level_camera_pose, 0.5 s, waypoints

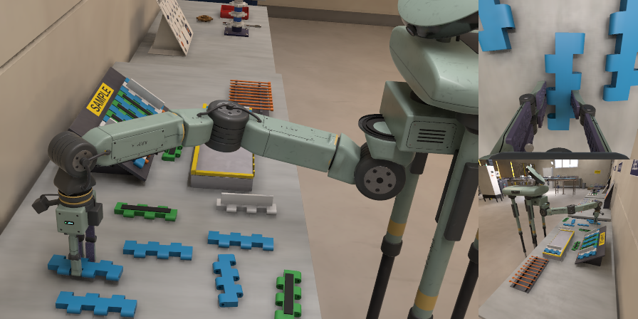R -271 740 913, 0 100 0, -9 0 -100, 37. Base. Camera 769, 3 47 88, 100 -7 0
R432685478500600500491500400037 B500500500

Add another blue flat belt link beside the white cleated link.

R437673489500600500491500400027
